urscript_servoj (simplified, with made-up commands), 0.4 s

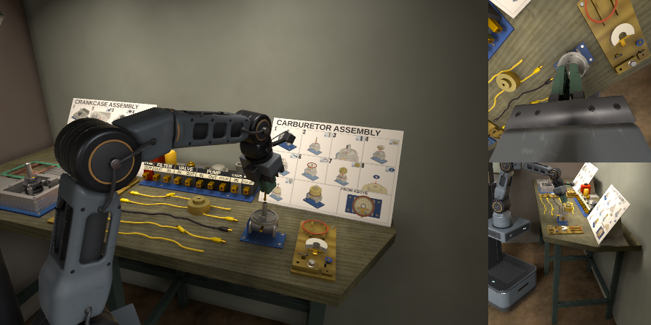R joints -14 8 91 0 57 0, 539 123 162, 38 10 -92, 25 -97 0, 6. Torso joints 305. Base. Camera 92 -457 514, 50 78 -37, 85 -53 2
servoj([-0.2504, 0.1478, 1.5848, 0.0009, 1.0025, -0.0007])
rq_move(239)
set_torso([0.305])
set_base([0.000, 0.000, 0.0000])

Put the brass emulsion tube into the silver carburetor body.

servoj([-0.2564, 0.1483, 1.6048, -0.0190, 0.9769, 0.0099])
rq_move(238)
set_base([0.000, 0.000, -0.0004])
